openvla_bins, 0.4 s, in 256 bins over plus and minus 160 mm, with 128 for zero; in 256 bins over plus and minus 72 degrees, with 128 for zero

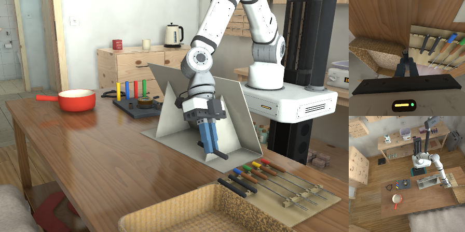R 90 79 799, 15 96 -22, 73 5 68, 11. Base. Camera 449, 1 -95 -31

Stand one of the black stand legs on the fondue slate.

98 60 149 123 116 152 0 128 128 128
